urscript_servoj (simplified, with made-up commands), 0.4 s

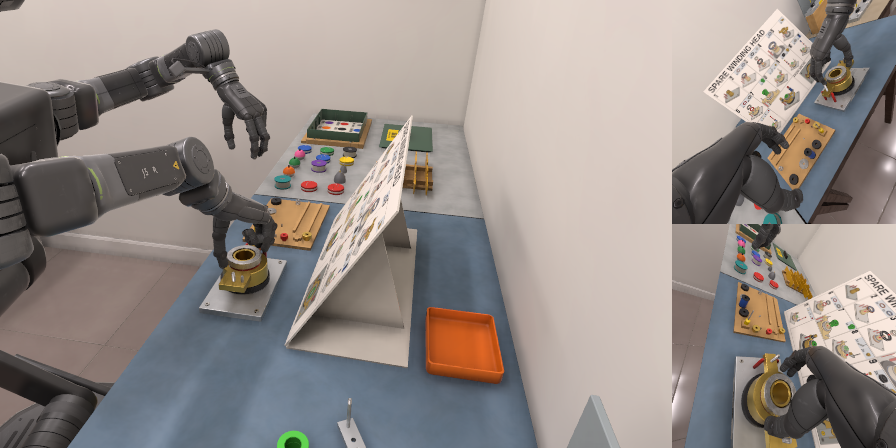R joints 120 32 -111 113 80 -45 42, 475 -17 78, 0 -1 -100, 69 72 -1, 68, tips 15 5 124, 24 88 126, 6 88 126, -10 40 66, -21 39 60. L joints 92 76 -60 121 94 -75 11, 434 274 162, 0 0 -100, -81 58 0, 61, tips 15 -9 124, 24 -85 126, 6 -85 125, -10 -40 66, -21 -40 59. Torso joints 193. Base. Camera 619 -703 533, 2 87 -50, 100 -1 3
right: servoj([2.1014, 0.5649, -1.9308, 1.9726, 1.3894, -0.7876, 0.7344])
right: rq_move(76)
right: set_thumb([0.015, 0.005, 0.124])
right: set_index([0.024, 0.088, 0.126])
right: set_middle([0.006, 0.088, 0.126])
right: set_ring([-0.010, 0.040, 0.066])
right: set_little([-0.021, 0.039, 0.060])
left: servoj([1.6060, 1.3241, -1.0432, 2.1108, 1.6449, -1.3066, 0.1889])
left: rq_move(93)
left: set_thumb([0.015, -0.009, 0.124])
left: set_index([0.024, -0.085, 0.126])
left: set_middle([0.006, -0.085, 0.125])
left: set_ring([-0.010, -0.040, 0.066])
left: set_little([-0.021, -0.040, 0.059])
set_torso([0.193])
set_base([0.000, 0.000, 0.0000])

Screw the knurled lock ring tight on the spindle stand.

right: servoj([1.9009, 0.6016, -1.7222, 1.7754, 1.8760, -0.8654, -0.2818])
right: rq_move(86)
right: set_thumb([0.015, 0.010, 0.124])
right: set_middle([0.006, 0.086, 0.125])
left: set_little([-0.022, -0.040, 0.059])
set_base([0.000, 0.000, -0.0001])
